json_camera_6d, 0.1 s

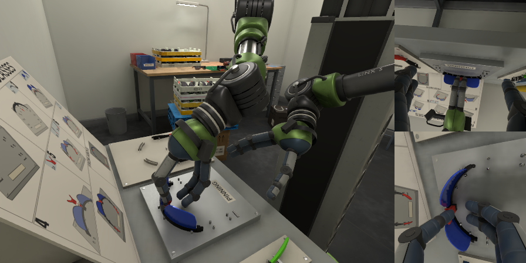R -39 123 387, -29 92 27, 82 10 56, 17, tips 0 -18 145, 12 16 147, -12 16 147. L 119 82 451, -80 61 -2, 38 47 -80, 126, tips 0 75 145, 12 -74 147, -12 -74 147. Base. Camera 313, 4 -90 -43
{"right": {"position": [-0.039, 0.123, 0.387], "rotation": [-0.485, -0.388, 0.784, 0.823, 0.099, 0.559], "gripper": 0.017, "thumb": [0.000, -0.018, 0.145], "index": [0.012, 0.016, 0.147], "middle": [-0.012, 0.016, 0.147]}, "left": {"position": [0.119, 0.082, 0.451], "rotation": [0.475, 0.645, 0.598, 0.376, 0.465, -0.801], "gripper": 0.126, "thumb": [0.000, 0.075, 0.145], "index": [0.012, -0.074, 0.147], "middle": [-0.012, -0.074, 0.147]}, "base": [0.000, 0.000, 0.000]}

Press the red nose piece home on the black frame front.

{"right": {"position": [-0.038, 0.132, 0.395], "rotation": [-0.485, -0.391, 0.782, 0.824, 0.095, 0.558], "gripper": 0.016, "thumb": [0.000, -0.017, 0.146], "index": [0.012, 0.017, 0.147], "middle": [-0.012, 0.017, 0.147]}, "left": {"position": [0.119, 0.082, 0.452], "rotation": [0.475, 0.646, 0.598, 0.376, 0.465, -0.801], "gripper": 0.126, "thumb": [0.000, 0.075, 0.145], "index": [0.012, -0.074, 0.147], "middle": [-0.012, -0.074, 0.147]}, "base": [0.000, 0.000, 0.000]}
